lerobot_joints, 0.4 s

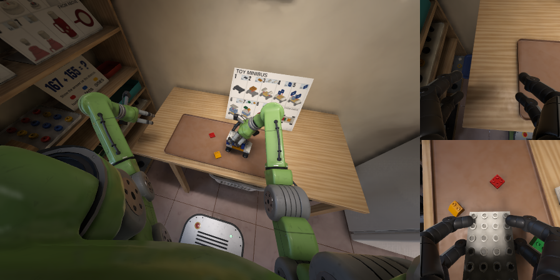R joints -12 -5 77 35 66 -117 64, 550 16 94, 7 48 -88, 99 -14 1, 43, tips 19 -30 131, 18 29 131, -18 22 129, -18 -20 129. L joints 46 -27 94 51 59 -111 89, 488 478 173, 57 3 -82, 5 -100 0, 88, tips 18 52 147, 18 -51 147, -18 -52 146, -18 52 146. Torso joints 661. Base. Head 15 56. Camera 101 20 696, 54 15 -83, 26 -96 0
{"right_j1.pos": -11.7, "right_j2.pos": -4.8, "right_j3.pos": 76.6, "right_j4.pos": 35.1, "right_j5.pos": 66.3, "right_j6.pos": -117.0, "right_j7.pos": 64.4, "right_grip.pos": 34, "right_thumb_x.pos": 18.6, "right_thumb_y.pos": -30.1, "right_thumb_z.pos": 131.0, "right_index_x.pos": 18.4, "right_index_y.pos": 29.3, "right_index_z.pos": 130.5, "right_middle_x.pos": -18.4, "right_middle_y.pos": 21.9, "right_middle_z.pos": 129.3, "right_ring_x.pos": -18.4, "right_ring_y.pos": -20.3, "right_ring_z.pos": 128.7, "left_j1.pos": 46.1, "left_j2.pos": -26.8, "left_j3.pos": 94.5, "left_j4.pos": 50.7, "left_j5.pos": 59.4, "left_j6.pos": -111.4, "left_j7.pos": 89.1, "left_grip.pos": 69, "left_thumb_x.pos": 18.4, "left_thumb_y.pos": 52.2, "left_thumb_z.pos": 146.8, "left_index_x.pos": 18.4, "left_index_y.pos": -51.4, "left_index_z.pos": 146.8, "left_middle_x.pos": -18.4, "left_middle_y.pos": -52.0, "left_middle_z.pos": 146.4, "left_ring_x.pos": -18.4, "left_ring_y.pos": 52.0, "left_ring_z.pos": 146.4, "t1.pos": 661.0, "forward.pos": 0.0, "left.pos": 0.0, "turn_left.pos": 0.0, "pan.pos": 15.2, "tilt.pos": 55.6}

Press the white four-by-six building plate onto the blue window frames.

{"right_j1.pos": -11.9, "right_j2.pos": -4.1, "right_j3.pos": 78.9, "right_j4.pos": 33.7, "right_j5.pos": 67.4, "right_j6.pos": -119.5, "right_j7.pos": 66.9, "right_grip.pos": 37, "right_thumb_x.pos": 18.6, "right_thumb_y.pos": -30.5, "right_thumb_z.pos": 133.4, "right_index_x.pos": 18.4, "right_index_y.pos": 31.1, "right_index_z.pos": 131.3, "right_middle_x.pos": -18.4, "right_middle_y.pos": 17.4, "right_middle_z.pos": 127.4, "right_ring_x.pos": -18.4, "right_ring_y.pos": -21.3, "right_ring_z.pos": 128.5, "left_j1.pos": 46.2, "left_j2.pos": -27.0, "left_j3.pos": 94.6, "left_j4.pos": 50.9, "left_j5.pos": 59.5, "left_j6.pos": -111.4, "left_j7.pos": 89.0, "left_grip.pos": 70, "left_thumb_x.pos": 18.4, "left_thumb_y.pos": 52.3, "left_thumb_z.pos": 146.8, "left_index_x.pos": 18.4, "left_index_y.pos": -51.7, "left_index_z.pos": 146.8, "left_middle_x.pos": -18.4, "left_middle_y.pos": -52.1, "left_middle_z.pos": 146.3, "left_ring_x.pos": -18.4, "left_ring_y.pos": 52.0, "left_ring_z.pos": 146.3, "t1.pos": 661.3, "forward.pos": 0.1, "left.pos": 0.0, "turn_left.pos": 0.0, "pan.pos": 15.3, "tilt.pos": 55.6}
